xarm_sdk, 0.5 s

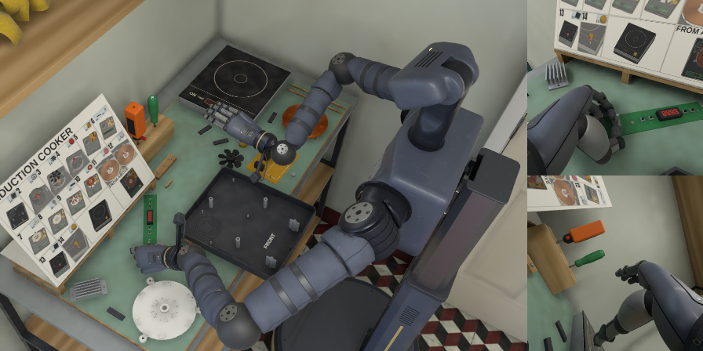R 611 -86 974, 79 -36 -50, 61 36 71, 96, tips 15 -12 123, 21 106 124, 4 106 125, -13 107 122, -28 104 102. L 598 311 836, 40 -47 -79, -76 -65 0, 2, tips 18 -33 107, 19 -58 108, 7 -43 65, -10 -41 58, -21 -40 52. Base. Camera 24 934 2253, 24 -57 -79, -87 -48 8
right.set_servo_cartesian([611.0, -86.2, 974.4, 125.0, 30.1, 84.7])
right.set_gripper_position(850)
right.move_thumb(15.0, -12.1, 123.0)
right.move_index(21.1, 105.7, 124.2)
right.move_middle(4.0, 106.4, 125.3)
right.move_ring(-12.5, 106.7, 121.6)
right.move_little(-28.1, 104.4, 102.2)
left.set_servo_cartesian([598.5, 311.3, 836.2, 180.0, -38.0, -49.4])
left.set_gripper_position(19)
left.move_thumb(17.5, -33.4, 106.6)
left.move_index(18.8, -57.8, 108.3)
left.move_middle(6.7, -43.3, 64.5)
left.move_ring(-9.7, -40.7, 57.5)
left.move_little(-21.3, -40.3, 52.4)
base.move(0.0, 0.0, 0.0)

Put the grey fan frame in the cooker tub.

right.set_servo_cartesian([611.4, -86.4, 974.4, 125.0, 30.1, 84.7])
right.move_thumb(14.9, -12.0, 123.1)
right.move_index(21.1, 105.6, 124.3)
right.move_middle(3.9, 106.3, 125.3)
right.move_ring(-12.6, 106.7, 121.6)
left.set_servo_cartesian([617.2, 285.3, 836.0, 180.1, -37.1, -28.4])
left.set_gripper_position(0)
left.move_thumb(18.9, -48.3, 98.1)
left.move_index(21.3, -43.1, 99.4)
left.move_middle(6.7, -44.3, 63.0)
left.move_ring(-10.2, -41.9, 56.5)
left.move_little(-21.5, -42.0, 50.8)
base.move(0.1, 0.0, 0.0)
